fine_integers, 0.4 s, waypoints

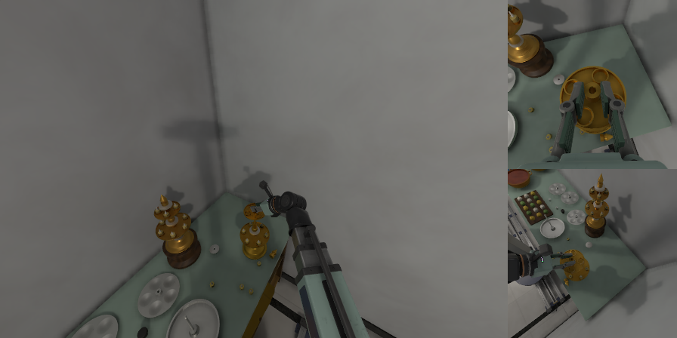R 503 493 335, 17 75 -64, 97 -22 0, 23. Base. Camera 31 217 909, 71 43 -56, 52 -85 0
50345,49320,33498,-19148,-15257,-8942,2273,0,0,0

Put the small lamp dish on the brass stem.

50301,49213,31770,-18843,-14942,-9366,1196,1,1,0
